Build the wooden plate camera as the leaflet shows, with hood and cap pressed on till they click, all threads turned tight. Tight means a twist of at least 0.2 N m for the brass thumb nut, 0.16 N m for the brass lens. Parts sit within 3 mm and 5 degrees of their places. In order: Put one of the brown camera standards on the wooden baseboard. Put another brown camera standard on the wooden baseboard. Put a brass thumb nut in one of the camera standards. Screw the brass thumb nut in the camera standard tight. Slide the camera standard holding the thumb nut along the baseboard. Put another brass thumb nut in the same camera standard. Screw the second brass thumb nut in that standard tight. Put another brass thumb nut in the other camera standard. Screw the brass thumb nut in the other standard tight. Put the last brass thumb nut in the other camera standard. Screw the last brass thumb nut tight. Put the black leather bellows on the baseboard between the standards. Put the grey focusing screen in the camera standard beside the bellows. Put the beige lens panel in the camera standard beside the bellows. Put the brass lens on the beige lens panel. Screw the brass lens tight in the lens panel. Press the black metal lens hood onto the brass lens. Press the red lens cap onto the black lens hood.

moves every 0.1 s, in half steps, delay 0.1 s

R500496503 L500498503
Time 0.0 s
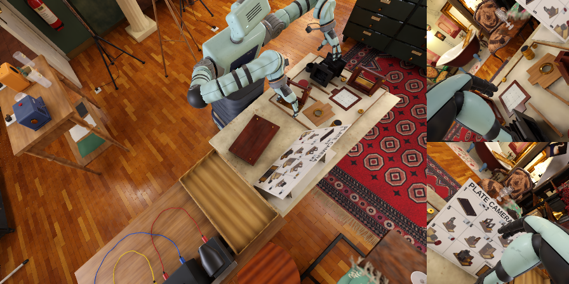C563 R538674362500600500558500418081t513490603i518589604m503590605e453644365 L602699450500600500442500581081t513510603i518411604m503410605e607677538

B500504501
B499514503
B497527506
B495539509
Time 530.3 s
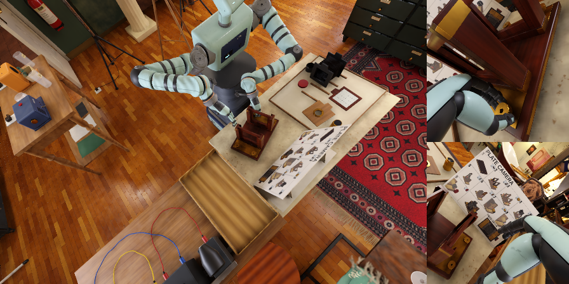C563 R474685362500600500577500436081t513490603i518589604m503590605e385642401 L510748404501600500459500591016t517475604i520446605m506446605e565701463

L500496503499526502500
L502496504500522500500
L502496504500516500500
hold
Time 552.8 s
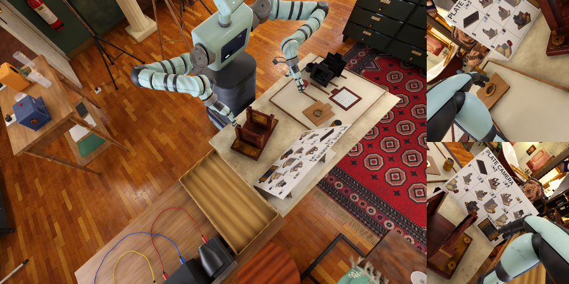C563 R474685362500600500577500436081t513490603i518589604m503590605e385642401 L566727434500600499457501590081t513531589i518390590m504389591e601684512

L591478548500490500500
L591478548501490498500
L590478547501490498500
L588478549500490500500
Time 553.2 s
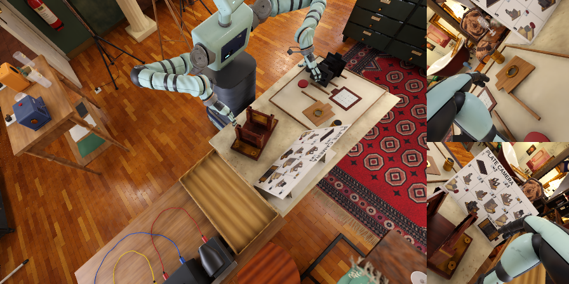C563 R474685362500600500577500436081t513490603i518589604m503590605e385642401 L583723443500600499451501587081t513531589i518390590m504389591e602675533

L588478549500490500500
L588478546500490500500
L586478545498492499500
L579480542500492497500
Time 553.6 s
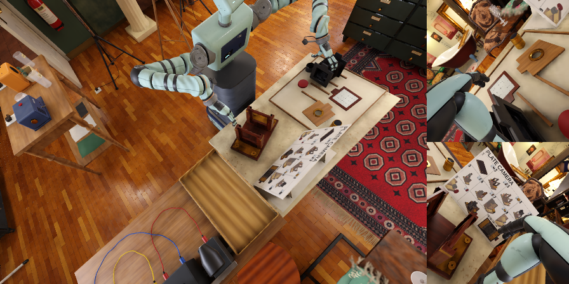C563 R474685362500600500577500436081t513490603i518589604m503590605e385642401 L606718454500600499444501583081t513531589i518390590m504389591e598666547

L564482535501492498500
L545486526500494500500
L525490514
hold
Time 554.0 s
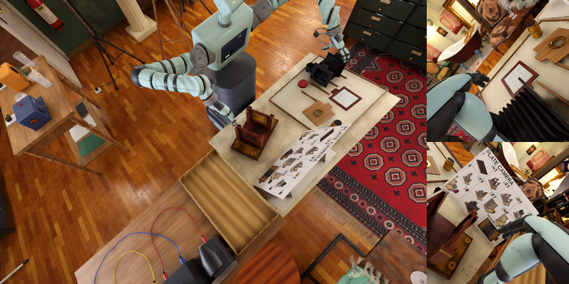C563 R474685362500600500577500436081t513490603i518589604m503590605e385642401 L618715461500600499440501580081t513531589i518390590m504389591e594661554

hold
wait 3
L496498502
hold
hold
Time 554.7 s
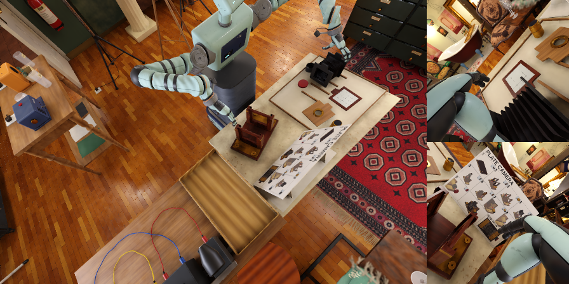C563 R474685362500600500577500436081t513490603i518589604m503590605e385642401 L618715461500600499440501580081t513531589i518390590m504389591e594661554

hold
L499520502
L499544502503500500500
L500554500
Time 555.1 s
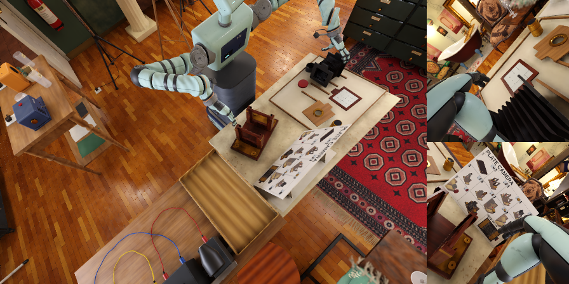C563 R474685362500600500577500436081t513490603i518589604m503590605e385642401 L618719461500600499440501580081t513531589i518390590m504389591e594662554

L500552500e507520490
L499544502
L499532502
L498518503
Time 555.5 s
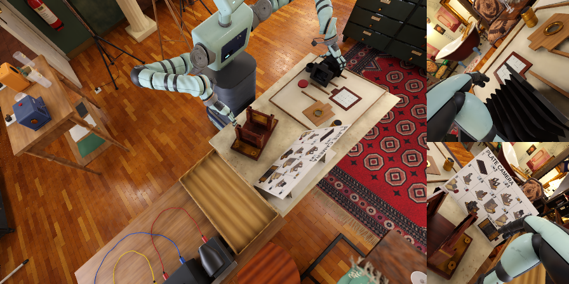C563 R474685362500600500577500436081t513490603i518589604m503590605e385642401 L619730461500600500440500580081t513531589i518390590m504389591e596666552

hold
hold
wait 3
L500496500
hold
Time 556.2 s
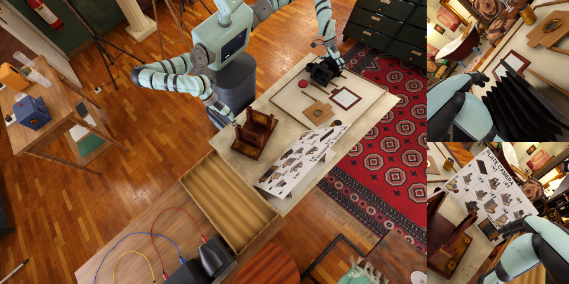C563 R474685362500600500577500436081t513490603i518589604m503590605e385642401 L618732461501600500440500580081t513531589i518390590m504389591e596667552

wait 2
Lt500496504i500505504m500505504
hold
Li500505504m500504504
Lt500497502i500505504m500504504
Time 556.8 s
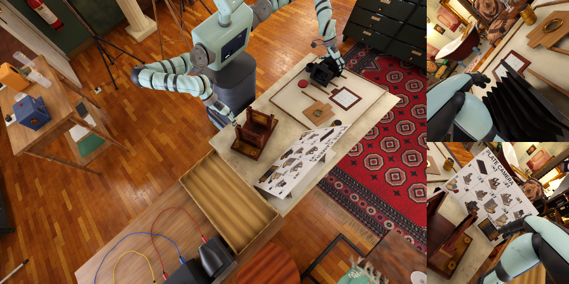C563 R474685362500600500577500436081t513490603i518589604m503590605e385642401 L619732461501600500440500580081t513530591i518392592m504392593e596667551

Li500505504m500505504
Lt500498502i500505504m500505504
Lt500497502i500505504m500506504
Lt500497502i500506504m500506504
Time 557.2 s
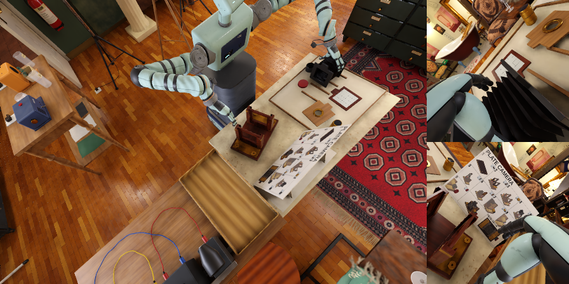C563 R474685362500600500577500436081t513490603i518589604m503590605e385642401 L619732461501600500440500580081t513526594i518399597m504398598e596667551

Lt500496502i500507504m500506503
Lt500496502m500506503
Lt500496503i500501501m500505503
Lt500500501m500505503
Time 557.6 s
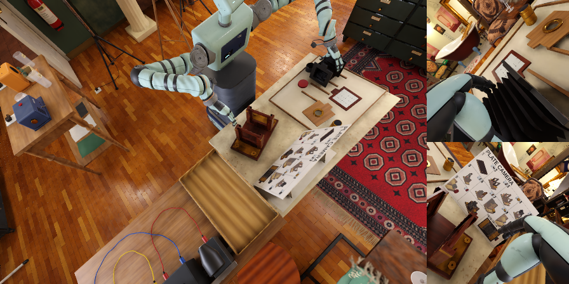C563 R474685362500600500577500436081t513490603i518589604m503590605e385642401 L619732461501600500440500580081t513521597i518405601m504405602e596667551

Lt500502499m500505502
Lt500502498m500505501
Lt500493503i500510504m500502501
Lt500475508i499520506m500507501
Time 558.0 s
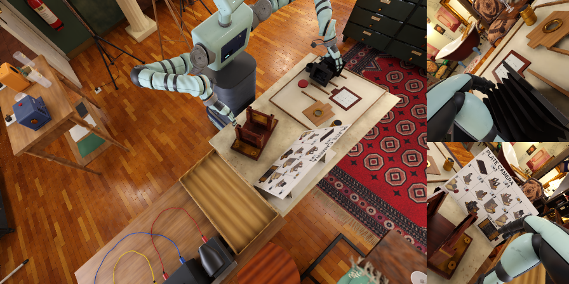C563 R474685362500600500577500436081t513490603i518589604m503590605e385642401 L619732461501600500440500580081t513522597i518404601m504410605e596667551

Lt501459508i499530506m500514501
Lt502454505i499532504m500517500
R499498502 Lt502455504i499532505m500518501
Lt502455503
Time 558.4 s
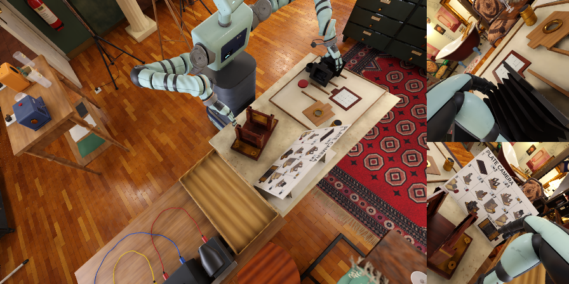C563 R474685363500600500577500436081t513490603i518589604m503590605e385642401 L618731461501600500440500580081t513517600i518409603m504411605e596667552

Lt501456503m500519501
Li499533505m500520500
hold
Lt508460502m500521500
Lt509460502
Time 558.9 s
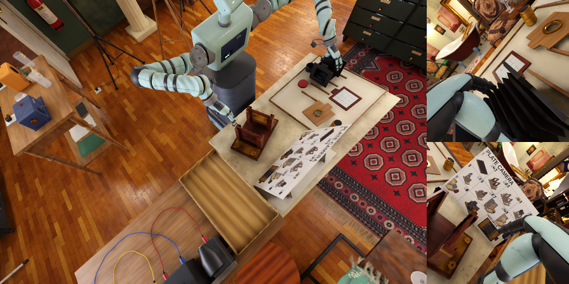C563 R474685362500600500577500436081t513490603i518589604m503590605e385642401 L618731461501600500440500580081t514515601i517407602m503410605e596667552

Lt507460502i500535505
Lt498460502
Lt494461502m501521500
Lt493460502
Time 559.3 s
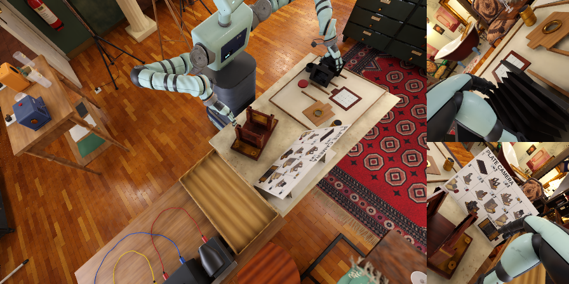C563 R474685362500600500577500436081t513490603i518589604m503590605e385642401 L618731461500600500441500580081t522514602i517406602m503410605e596667551

hold
hold
L500504503
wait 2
L500476503498500499500
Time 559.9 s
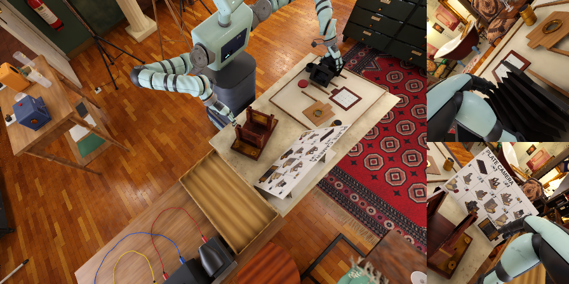C563 R474685362500600500577500436081t513490603i518589604m503590605e385642401 L618731461500600501440499580081t521515602i517406602m503410605e596667551

L500446503500500500500
L499420502
L497408500
L497418500
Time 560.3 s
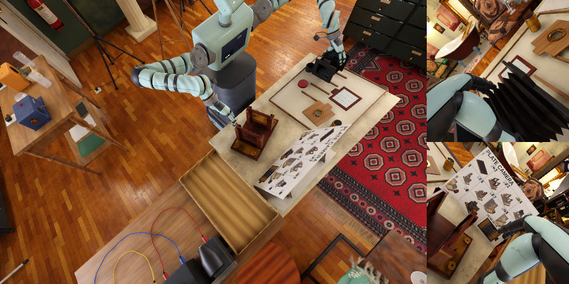C563 R474685362500600500577500436081t513490603i518589604m503590605e385642401 L619719461499600501440499580081t519515602i518406602m503409605e595663553

L497438500
L499466502
hold
hold
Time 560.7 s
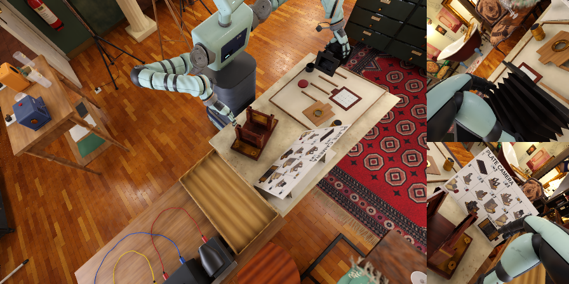C563 R474685362500600500577500436081t513490603i518589604m503590605e385642401 L618708461500600501440499580081t519515602i518406602m503409605e594659554

hold
B500499500
B497493500
B493482500
B489469500
